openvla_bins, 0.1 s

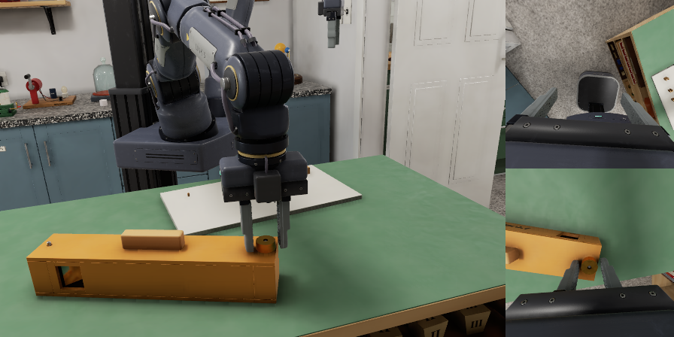R 18 100 602, 5 94 34, 99 -9 11, 37. L 238 -372 1256, 5 94 34, -27 34 -90, 110. Base. Camera 379, -5 -94 -34

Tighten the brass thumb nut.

128 128 128 128 117 124 85 128 128 128 128 128 128 255 128 128 128
